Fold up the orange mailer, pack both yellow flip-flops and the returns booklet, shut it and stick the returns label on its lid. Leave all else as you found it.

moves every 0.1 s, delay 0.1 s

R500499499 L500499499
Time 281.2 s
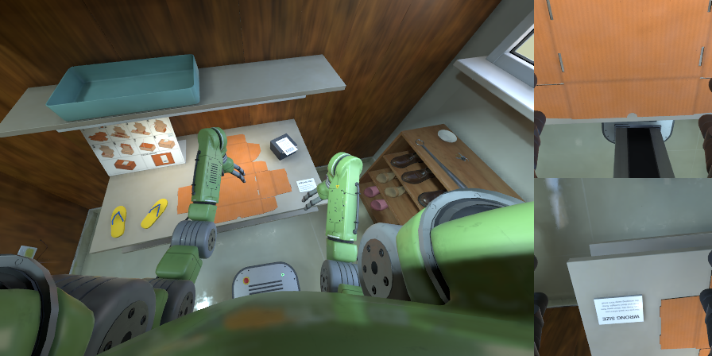C560 R560670325500600500401500485126t518426647i518574647m482574647r482426647e550625250 L458670351500600500599500515126t518574647i518426647m482426647r482574647e454623275

hold
Re500506502 Le500499501
hold
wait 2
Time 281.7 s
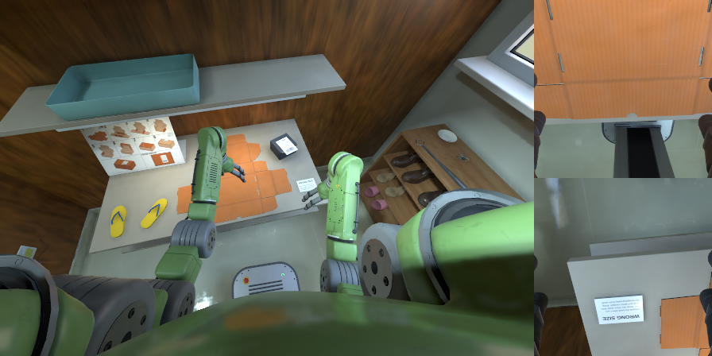C560 R561669325500600500401500485126t518426647i518574647m482574647r482426647e550626251 L458669351500600500599500515126t518574647i518426647m482426647r482574647e454622275

hold
B503505503
B509516509
B517528517
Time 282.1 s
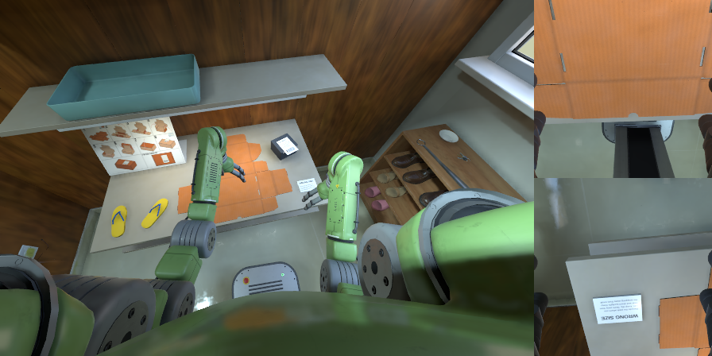C559 R560669325500600500401500485126t518426647i518574647m482574647r482426647e549626251 L457669351499600500599501515126t518574647i518426647m482426647r482574647e454622276

B521535521
B520533520
R496500501 B513523513
hold
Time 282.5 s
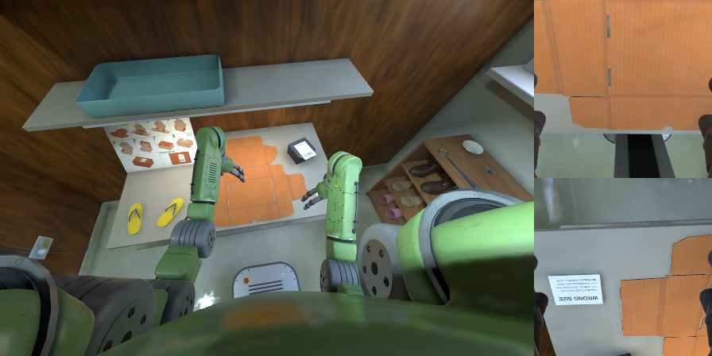C560 R562669324501600499401501485126t518426647i518574647m482574647r482426647e554625249 L459670350501600499599499515126t518574647i518426647m482426647r482574647e458622274

hold
hold
Re501505504 Le499498503
hold
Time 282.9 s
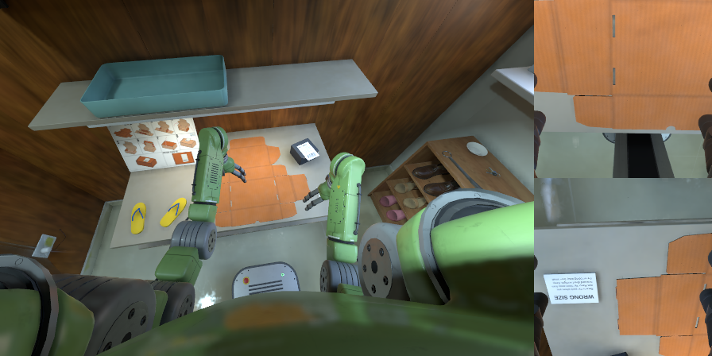C559 R561669325499600500401499485126t518426647i518574647m482574647r482426647e548626251 L458668351499600500599501515126t518574647i518426647m482426647r482574647e453622276

hold
hold
hold
hold
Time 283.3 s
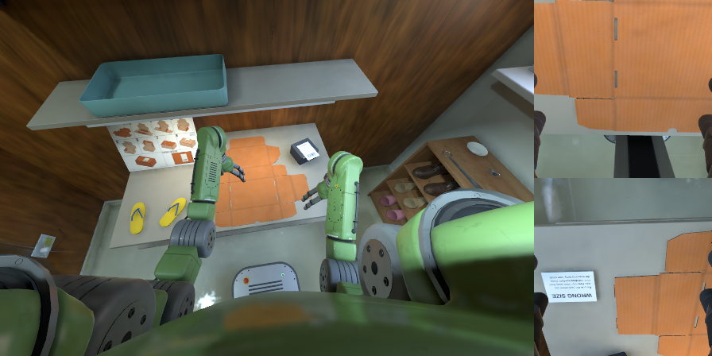C560 R561669324500600500401500485126t518426647i518574647m482574647r482426647e552626250 L458669351500600499599500515126t518574647i518426647m482426647r482574647e456621275

hold
hold
R500503500e500504502 L500503500e500503502
R498511501e500511502 L498511501e500510502
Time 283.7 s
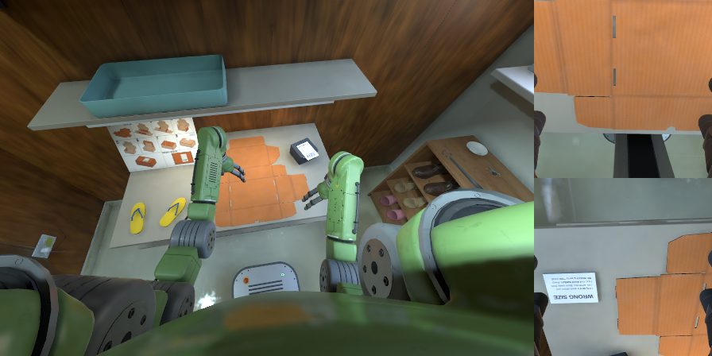C559 R560669325500600500401500485126t518426647i518574647m482574647r482426647e549626251 L457668351500600500599500515126t518574647i518426647m482426647r482574647e454621276

R498519500e500518501 L498520500e500518501
R499524499e500523500 L499525499e500523500
R500525498e500525500 L500525498e500524499
R501525498e500525500 L501524498e500524500
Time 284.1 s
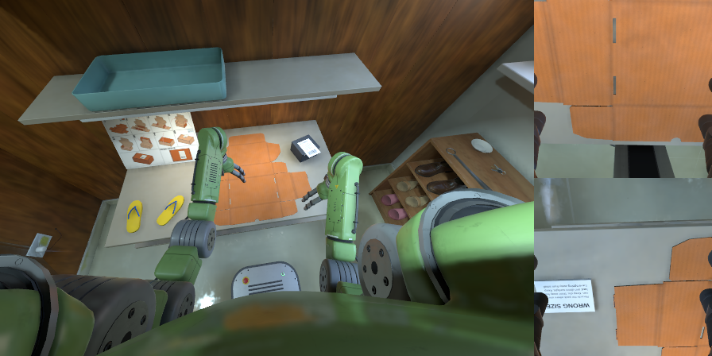C560 R561670325500600500401500485126t518426647i518574647m482574647r482426647e551627251 L458670351500600499599500515126t518574647i518426647m482426647r482574647e455621275

R501523499e500523501 L501522499e500524501
R500520499e500521501 L500519499e500522501
R499513499e500517502 L499514499e500518501
R499505499
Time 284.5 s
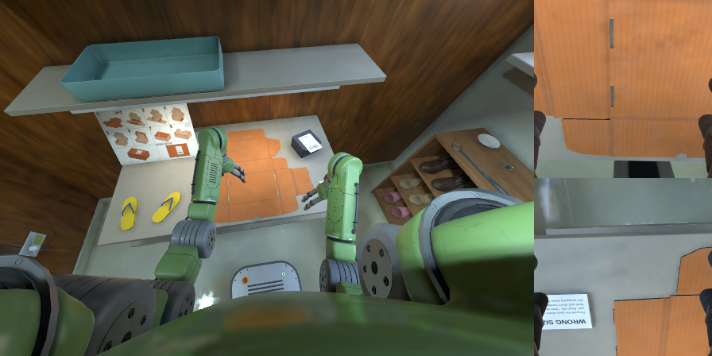C560 R560670325500600500401500485126t518426647i518574647m482574647r482426647e550626251 L458670351500600500599500515126t518574647i518426647m482426647r482574647e454620275

hold
hold
hold
hold
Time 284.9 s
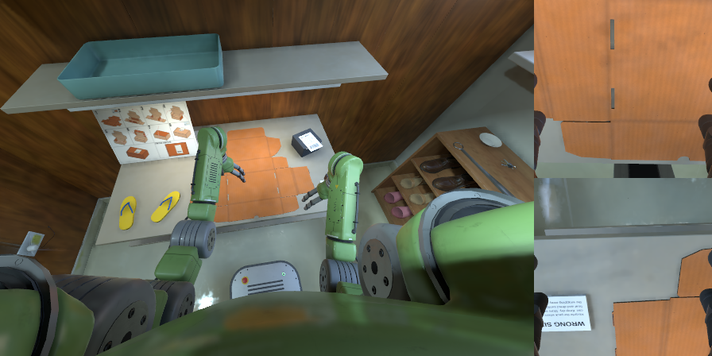C560 R560669325500600500401500485126t518426647i518574647m482574647r482426647e550627251 L458669351500600500599500515126t518574647i518426647m482426647r482574647e454621275

R493502520500482500500 L485501500500482500500
R485503540500464500500 L470503500500464500500
R481504548500457500500 L464505501500457500500
R481505548501456500500 L465506501500456500500
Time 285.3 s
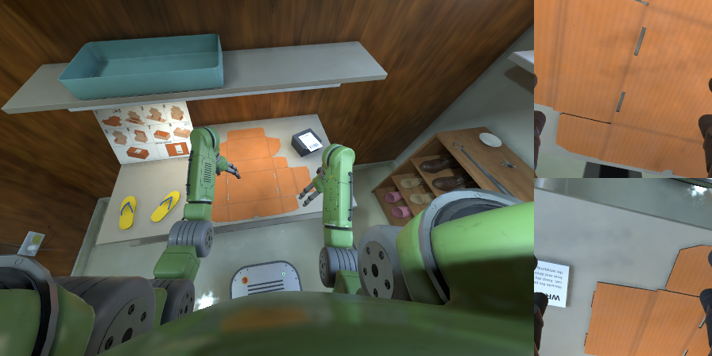C560 R555671338500600499416499446126t518426647i518574647m482574647r482426647e551626264 L448670351500600500584500554126t518574647i518426647m482426647r482574647e451623276

R482506547501456500500 L466506500500457500500
R483507545501456501500 L467508498500457500500
R484507542501457501500 L469508499500458501500
R485508539500458501500 L472509499498458501500
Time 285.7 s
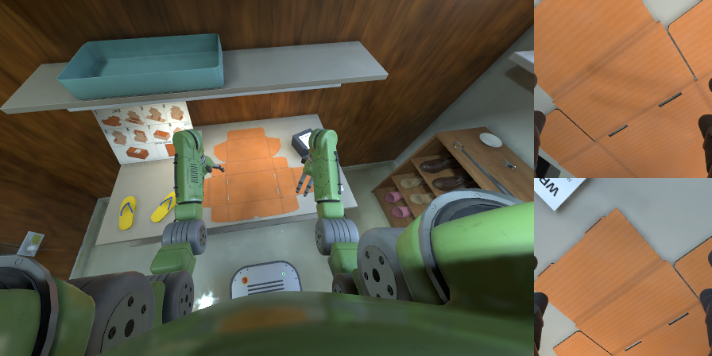C560 R549674355500600498458498409126t518426647i518574647m482574647r482426647e550623277 L435673351501600500542500591126t518574647i518426647m482426647r482574647e447625276

R486509535498459501500 L474509500497459501500
R488509531498462501500 L477509500496463501500
R493505519499476501500 L487505500497477501500
L496501499
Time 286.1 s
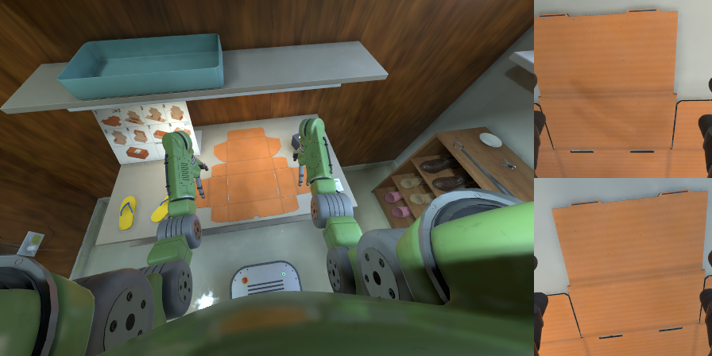C560 R543678369501600494513494401126t518426647i518574647m482574647r482426647e548617294 L425677351501600495487505599126t518574647i518426647m482426647r482574647e443625279

hold
hold
hold
hold
